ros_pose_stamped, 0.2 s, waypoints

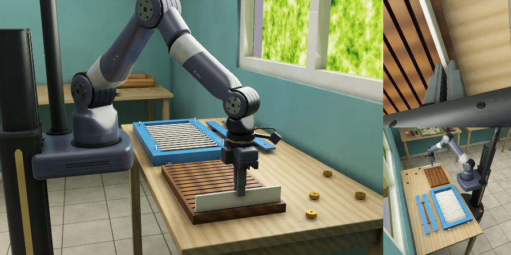R 383 -432 45, 0 0 -100, -1 -100 0, 5. Base. Camera 5 -1312 448, 27 93 -24, 96 -28 0
pose: {position: {x: 0.3825, y: -0.4319, z: 0.0454}, orientation: {x: -1.000, y: 0.003, z: -0.002, w: 0.001}}
gripper: {position: 0.0050}
base: {forward: 0.0000, left: 0.0000, turn_left: 0.000}

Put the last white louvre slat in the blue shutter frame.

pose: {position: {x: 0.3828, y: -0.4200, z: 0.0770}, orientation: {x: -1.000, y: 0.002, z: -0.003, w: 0.000}}
gripper: {position: 0.0000}
base: {forward: 0.0002, left: 0.0000, turn_left: 0.000}
